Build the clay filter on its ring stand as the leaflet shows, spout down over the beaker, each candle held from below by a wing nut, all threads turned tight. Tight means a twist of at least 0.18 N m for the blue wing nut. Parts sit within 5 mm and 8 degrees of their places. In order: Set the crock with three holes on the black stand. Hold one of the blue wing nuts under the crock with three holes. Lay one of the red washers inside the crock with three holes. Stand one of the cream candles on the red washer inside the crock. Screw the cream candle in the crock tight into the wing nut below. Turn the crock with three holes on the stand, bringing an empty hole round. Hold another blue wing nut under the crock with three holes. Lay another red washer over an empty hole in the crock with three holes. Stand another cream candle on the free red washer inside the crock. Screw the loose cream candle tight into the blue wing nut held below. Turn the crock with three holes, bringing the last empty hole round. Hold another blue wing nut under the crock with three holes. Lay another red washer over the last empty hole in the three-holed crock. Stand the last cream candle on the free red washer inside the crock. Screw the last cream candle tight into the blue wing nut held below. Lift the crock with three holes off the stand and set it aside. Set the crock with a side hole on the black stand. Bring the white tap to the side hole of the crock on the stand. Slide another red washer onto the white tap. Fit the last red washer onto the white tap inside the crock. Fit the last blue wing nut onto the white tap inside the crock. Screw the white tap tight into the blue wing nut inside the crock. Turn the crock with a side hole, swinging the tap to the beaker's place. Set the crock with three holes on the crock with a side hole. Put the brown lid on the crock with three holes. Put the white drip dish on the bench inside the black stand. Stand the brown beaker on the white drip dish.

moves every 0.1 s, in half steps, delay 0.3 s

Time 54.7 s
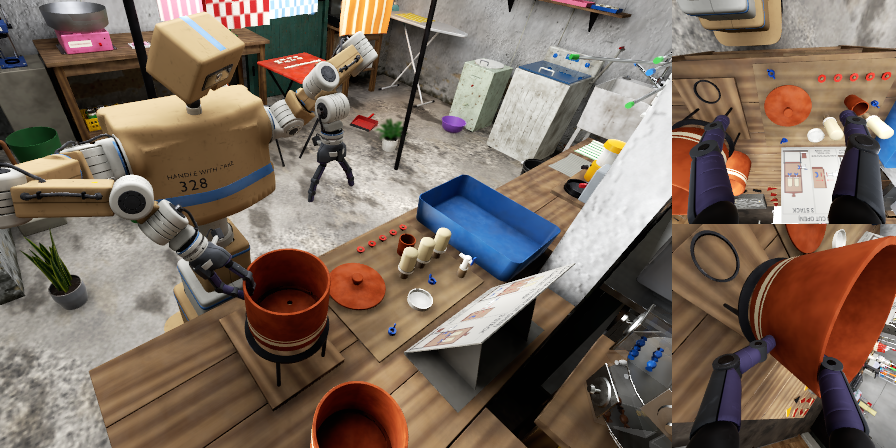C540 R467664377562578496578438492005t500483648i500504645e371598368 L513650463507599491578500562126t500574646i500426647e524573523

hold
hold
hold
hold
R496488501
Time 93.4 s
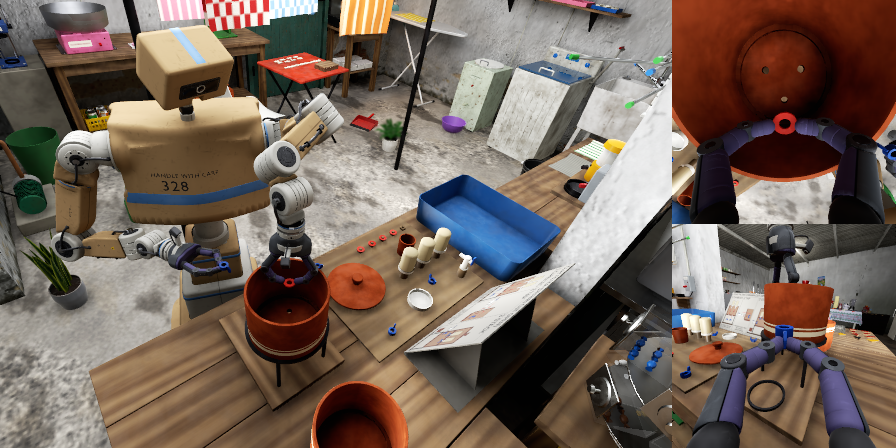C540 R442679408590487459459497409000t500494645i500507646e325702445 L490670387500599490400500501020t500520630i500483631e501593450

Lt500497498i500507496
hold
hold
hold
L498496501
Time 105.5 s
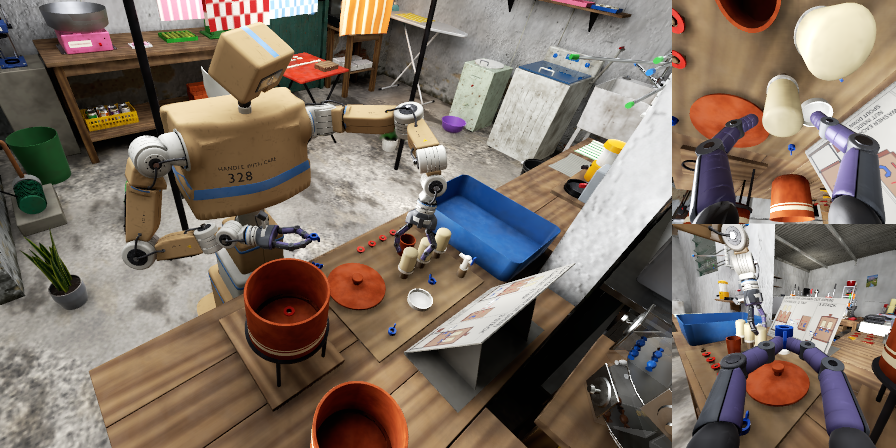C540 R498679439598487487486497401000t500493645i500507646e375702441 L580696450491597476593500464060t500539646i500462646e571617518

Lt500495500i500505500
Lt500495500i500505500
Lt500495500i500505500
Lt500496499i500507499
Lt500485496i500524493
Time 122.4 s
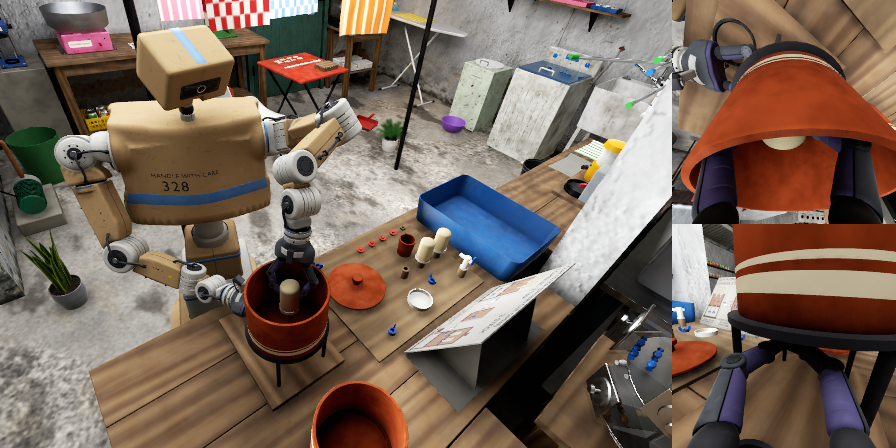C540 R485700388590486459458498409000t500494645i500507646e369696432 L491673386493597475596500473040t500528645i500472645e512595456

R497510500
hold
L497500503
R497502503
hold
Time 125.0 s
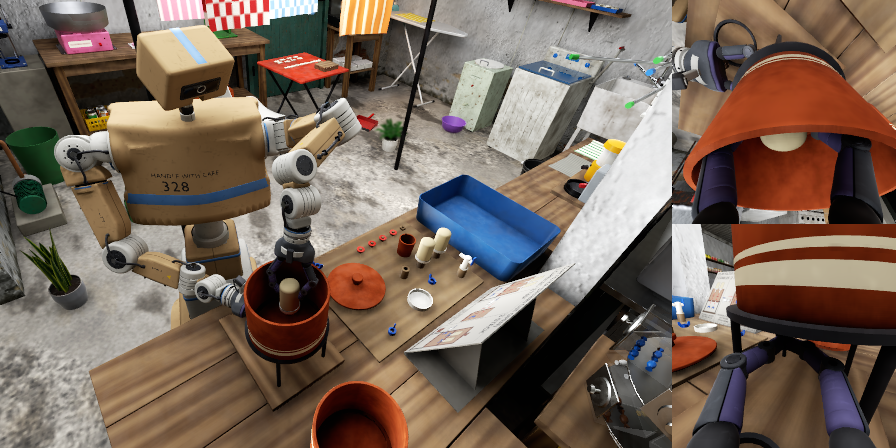C540 R485702388590489459458497409000t500494645i500507646e369696432 L491672386493597476596500473040t500528645i500471646e512594456

hold
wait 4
R498494501
hold
hold
hold
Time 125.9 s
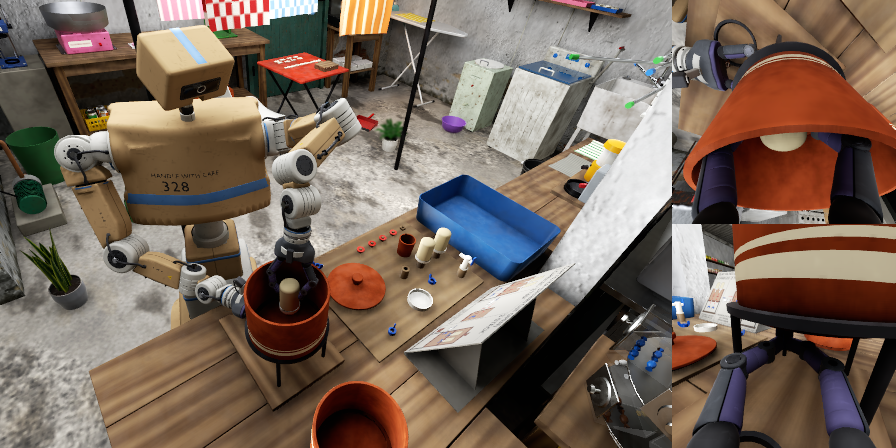C540 R485702388590489459458497409000t500494645i500507646e369696432 L491672386493597476596500473040t500528645i500471646e512594456

Lt500485496i500523493
Lt500499500i500501500
Lt500502500i500498500
Lt500504500i500496500
R496496501
Li500497500
Li500497500
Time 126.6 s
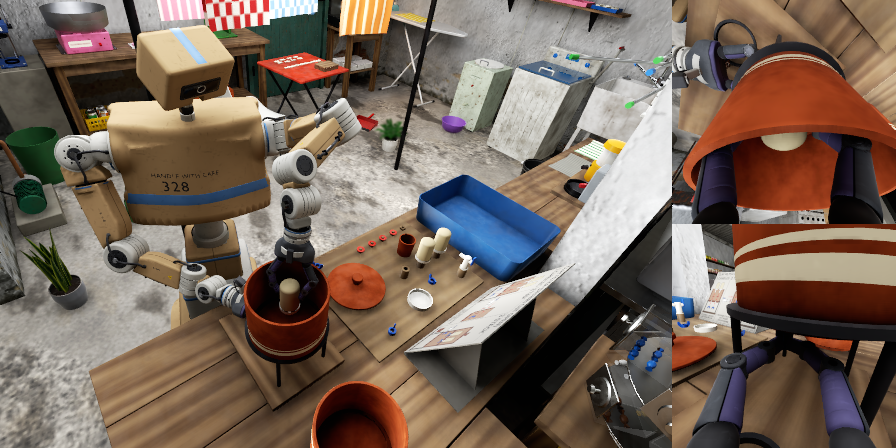C540 R486702388590489459458497409000t500494645i500507646e369696432 L491672386493597476596500473046t500532646i500469646e512594456

Li500496500
hold
Li500496500
Li500496500
Li500495499
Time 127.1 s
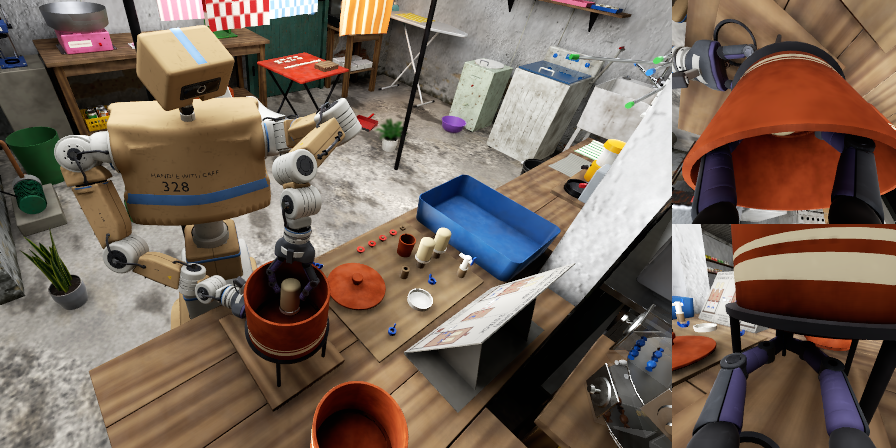C540 R485702388590489459458497409000t500494645i500507646e369696432 L491672386493597476596500473048t500533645i500468646e512594456

hold
hold
R497496503
hold
L495478504i500496500
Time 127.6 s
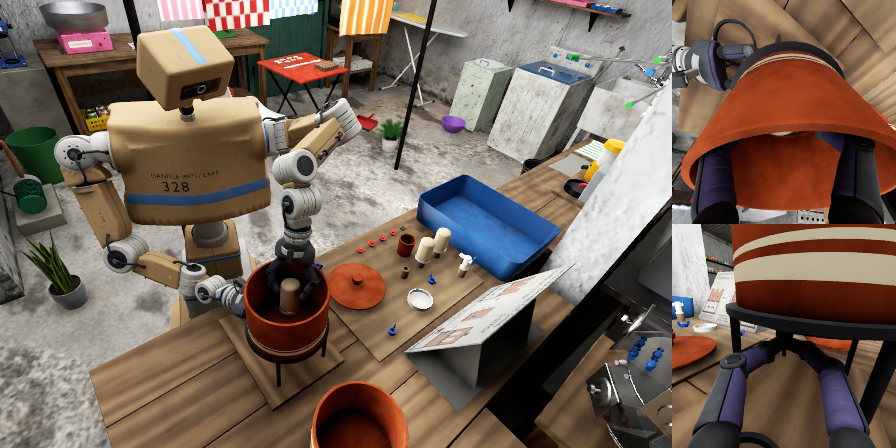C540 R485702388590489459458497409000t500494645i500507646e369696432 L491672386493597476596500473050t500533645i500467646e512594456

L495444504
L495416504
L494404502i500498500
L496408501t500501500i500501500
L497416503t500502501i500502501e451464507
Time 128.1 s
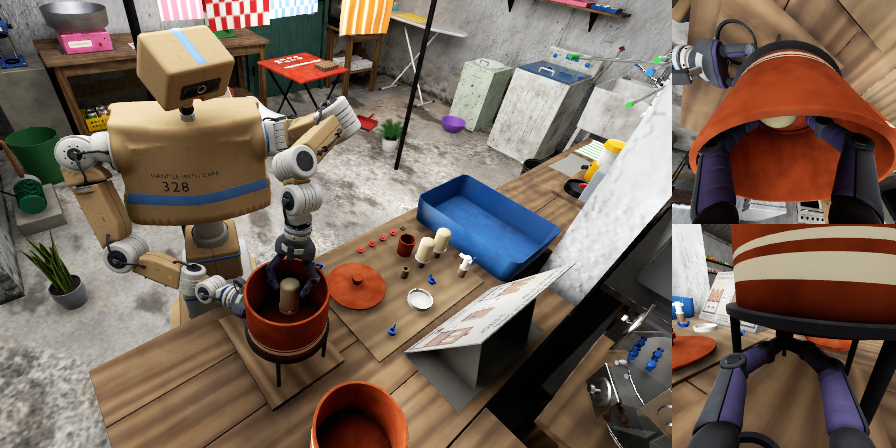C540 R485702388590489459458497409000t500494645i500507646e369696432 L491665386493597476596500473052t500533645i500464646e509590458

L497432503
L497464503
hold
hold
hold
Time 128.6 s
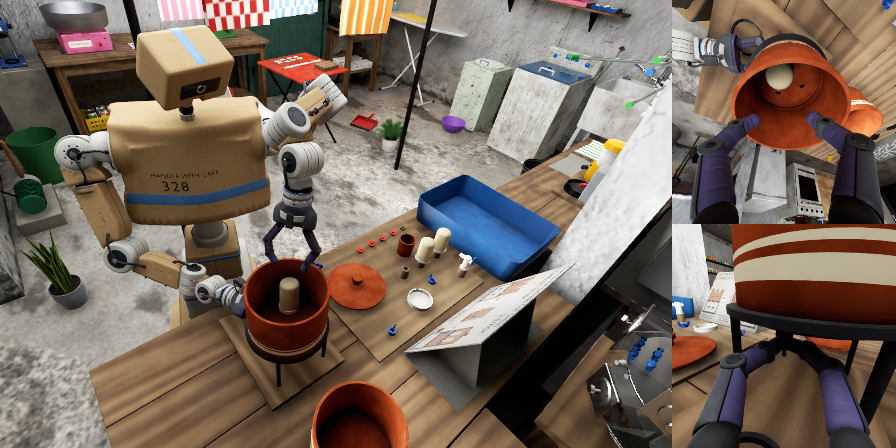C540 R485702388590489459458497409000t500494645i500507646e369696432 L490645386493597476596500473054t500535646i500465647e500582460

hold
hold
R493506504
R484516508
R469514516
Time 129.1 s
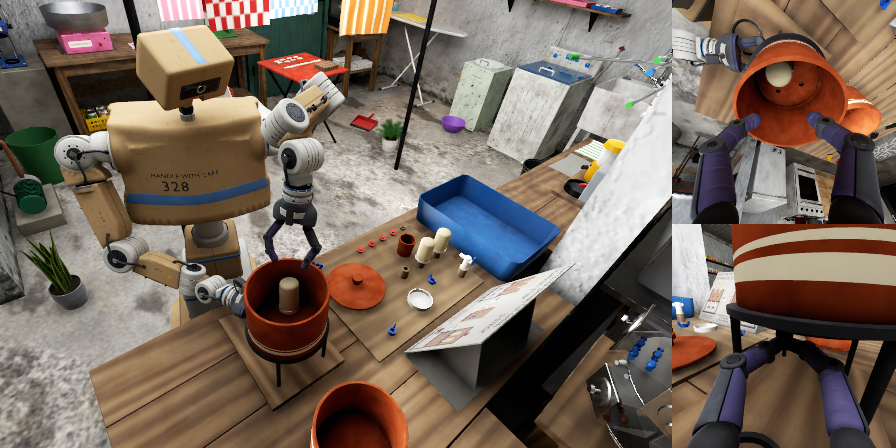C540 R485702388590489459458497409000t500494645i500507646e369696432 L490645386493597476596500473054t500535646i500465647e500582460

R454506520
R445502525
R441500526e440514500
R441498526
R439498527
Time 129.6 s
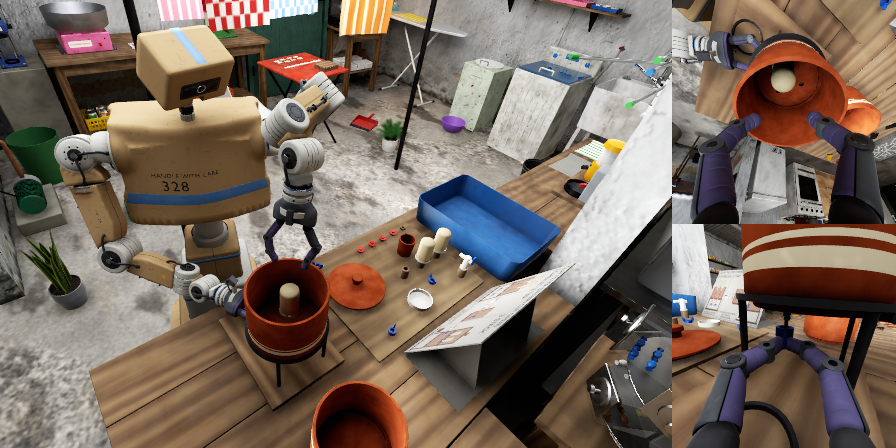C540 R477705392590489459458497409000t500494645i500507646e360700434 L490645386493597476596500473054t500535646i500465647e500582460

R441496529
R439496530
R441492529
R442486527
R451470523
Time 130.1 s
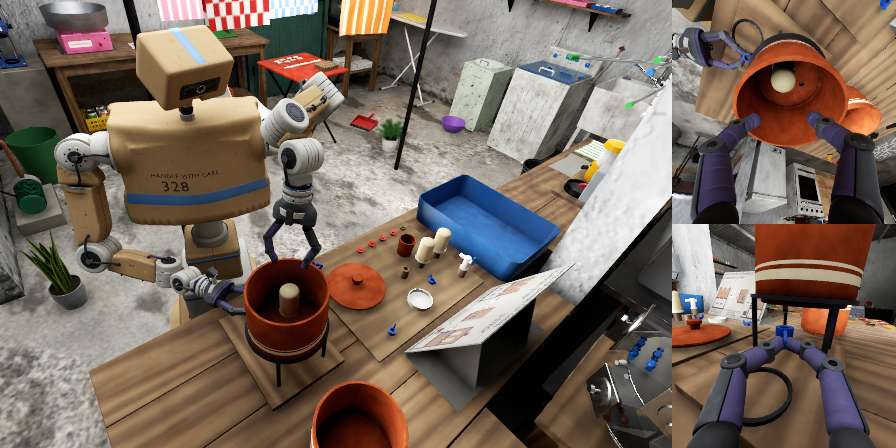C540 R460705400590489459458497409000t500494645i500507646e343702436 L490645386493597476596500473054t500535646i500465647e500582460

R460454518
R467446514
R470440514e470490489
R473438515
R475440513
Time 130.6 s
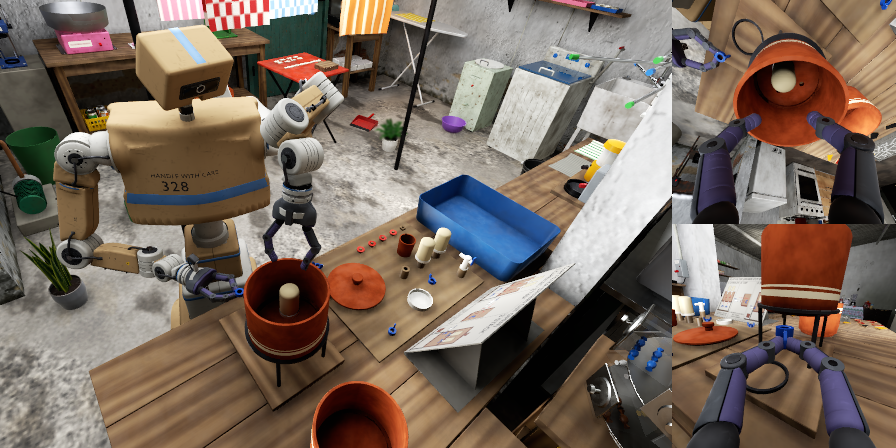C540 R449695405590489459458497409000t500494645i500507646e330701438 L490645386493597476596500473054t500535646i500465647e500582460

R473442512
R476446512
R485464510
hold
hold
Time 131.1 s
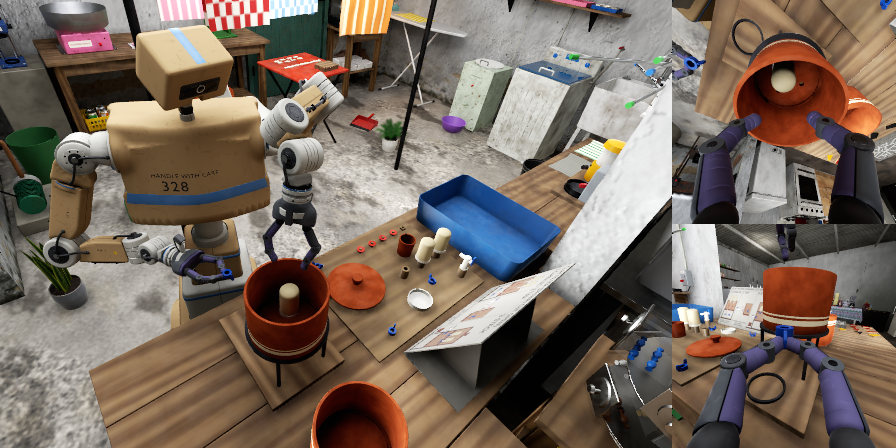C540 R442682408590489459458497409000t500494645i500507646e324699437 L490645386493597476596500473054t500535646i500465647e500582460

hold
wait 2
R501500502
hold
hold
R500496503
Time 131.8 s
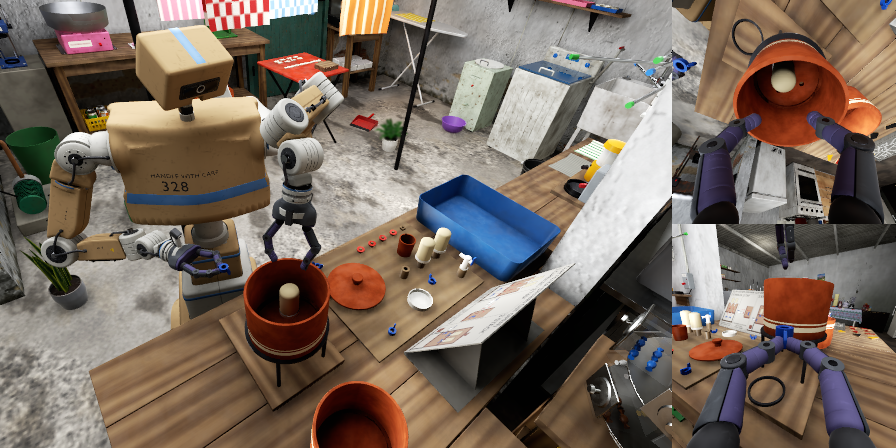C540 R442681408590489459458497409000t500494645i500507646e324699437 L490645386493597476596500473054t500535646i500465647e500582460

hold
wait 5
R489498509502500496500 L500478503
R482496513502498493500 L500460503
R495490507502498490500 L497448503
R517486499502498490500 L497454503
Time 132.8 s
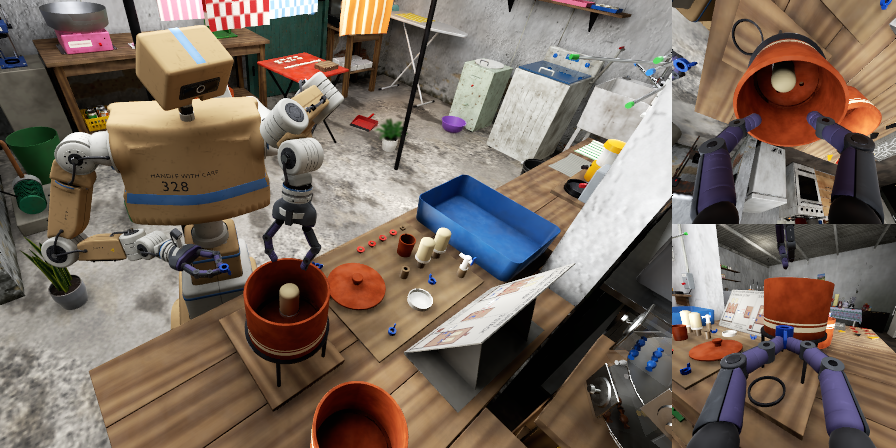C540 R442681408590488459458498409000t500494645i500507646e323699437 L490644386493597476596500473054t500535646i500465647e499582460

R519488497 L500470503
hold
hold
hold
L500498503
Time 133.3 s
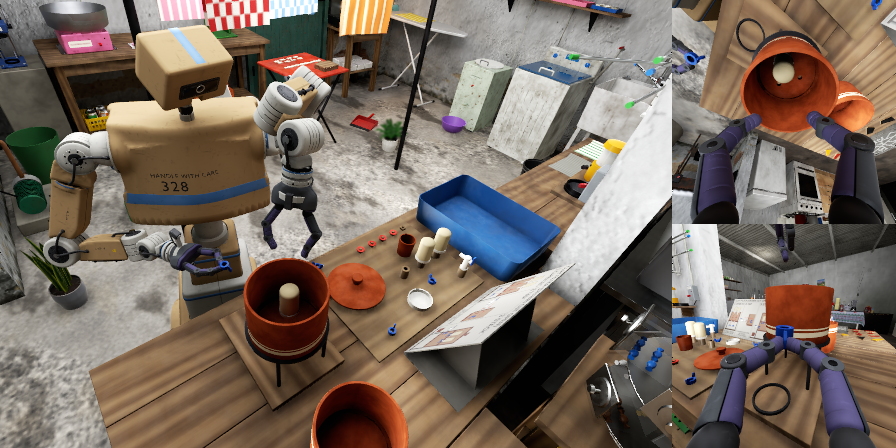C540 R443679409590483460459502409000t500494645i500507646e325700437 L490635386493597476596500473054t500535646i500465647e493579460

hold
L500492503500498500500t500497499i500504499
L499482506502494499500t500493498i500510498
L499500506502484496500t500497499i500504499
R498498501 L499544506501470492500t500501501i500498501
L502574509498464491500t500503501
L504572507496468493500
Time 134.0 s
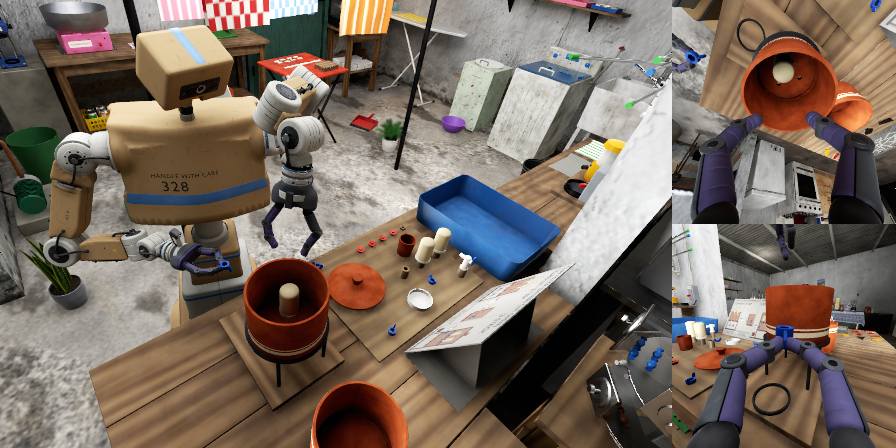C540 R443679409590483460459502409000t500494645i500507646e325700437 L490634386496597476598499478042t500530645i500472645e490579459

L501546507495480497500
L498520504
L498502504
L500498503500500500500
hold
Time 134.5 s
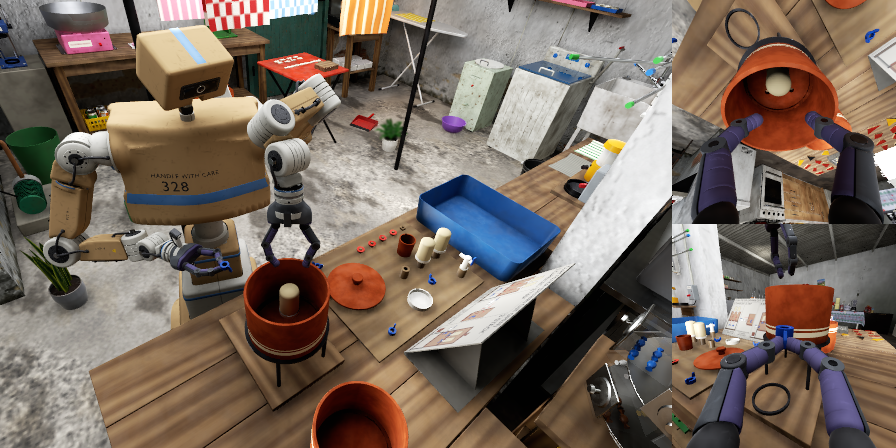C540 R443679408590484460459502409000t500494645i500507646e325700437 L491648387506596474600494500050t500533646i500467647e500583459

Re502492480
Re504482455
Re507476442
Re511474441
Re515472443
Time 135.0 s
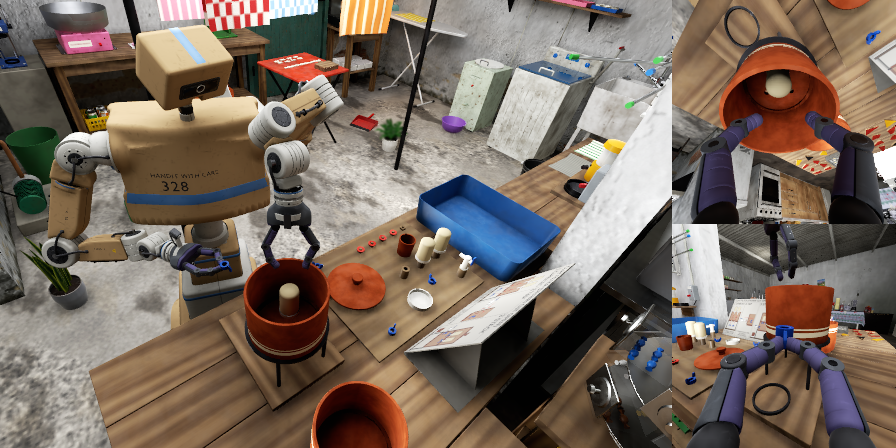C540 R443679409590483460460502409000t500494645i500507646e325698433 L491648387506596474600494500050t500533646i500467647e500583459

Re519472445 L498496504
R506510501e521478456
R513536497e522494482
R519556492e523508502
R524568491e524514514 L500498503
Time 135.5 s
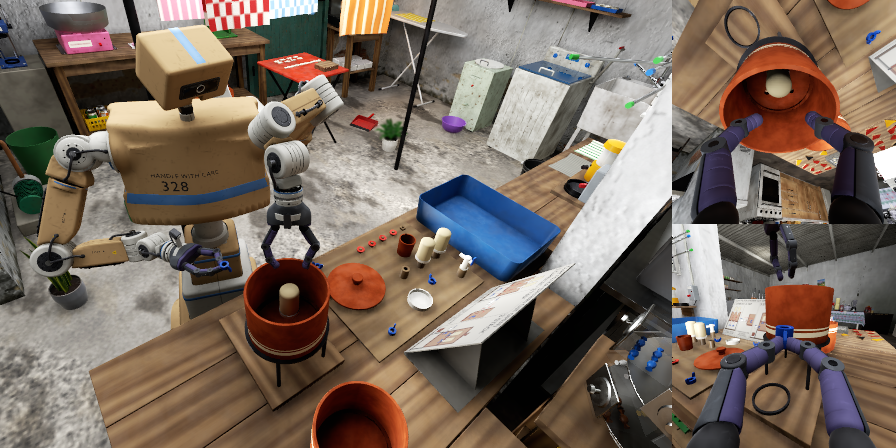C540 R443680408590483460460502409000t500494645i500507646e328691420 L491648387506596474600494500050t500533646i500467647e500583459

R525570489e528516515
R525570489500502500500e533516517
R533564486
R544552481
R555538475
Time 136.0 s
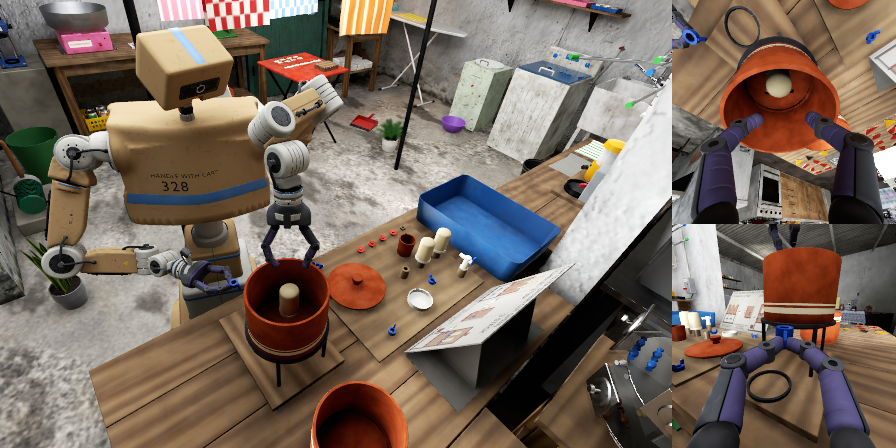C540 R449697405590483459459502409000t500494645i500507646e335695422 L491648387506596474600494500050t500533646i500467647e500583459

R561518473
R565506472
R569500471
R569498471
R568496469
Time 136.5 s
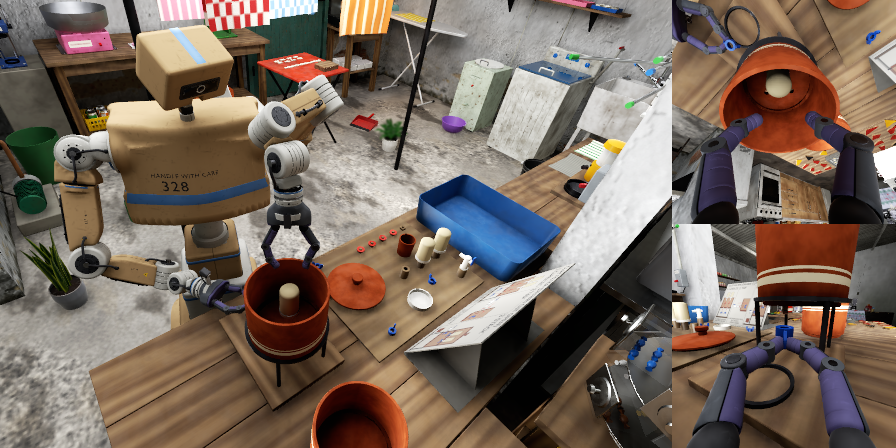C540 R464706398590482459459502409000t500494645i500507646e350697425 L491648387506596474600494500050t500533646i500467647e500583459

R562496472
R552496478e565478503
R541496484e558476501
R527496488e543482501
Re521492501
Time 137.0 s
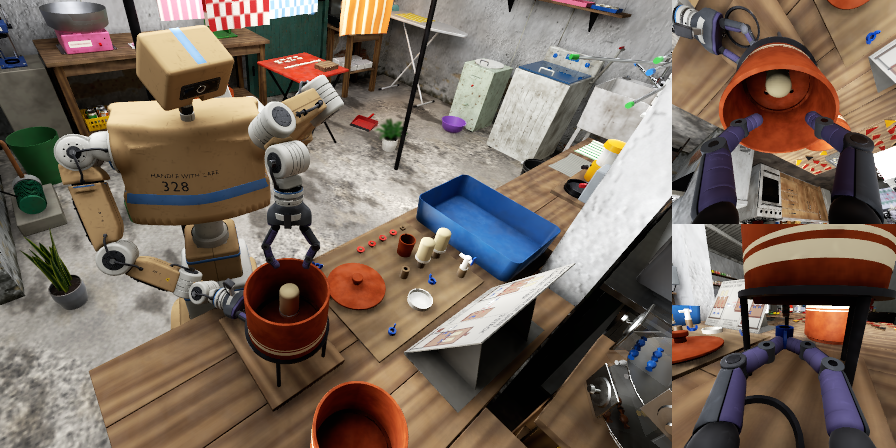C540 R481706391590482459459502409000t500494645i500507646e369694427 L491648387506596474600494500050t500533646i500467647e500583459

R500496500
hold
hold
hold
hold
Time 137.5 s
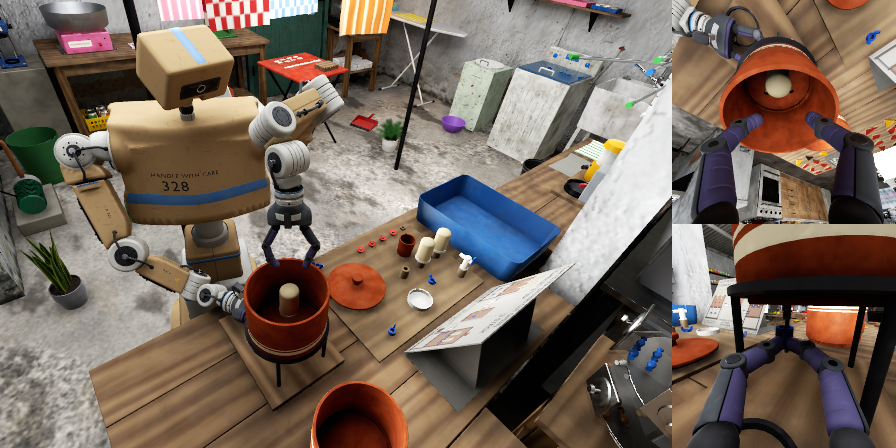C540 R485706389590483459459502409000t500494645i500507646e374691427 L491648387506596474600494500050t500533646i500467647e500583459

R496496501
hold
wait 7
R497496503 L497520500508500501500
L496542498514500501500
R496494501 L496552498517500504500
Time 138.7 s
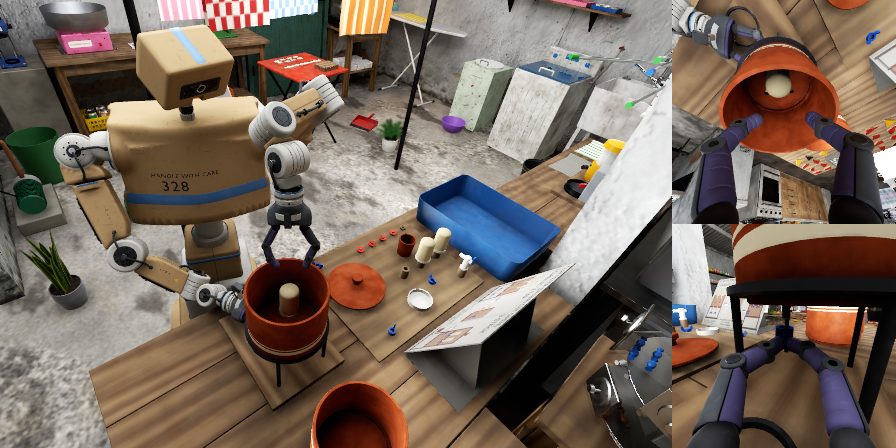C540 R484706389590483459459502409000t500494645i500507646e374691427 L491648387506596474600494500050t500533646i500467647e500583459

R498488501 L496552498519500505500
R500486503 L497552500519500505500
R497488503 L497550500518500503500
R496490501 L497550503517500504500
R496490498 L497546503515502503500
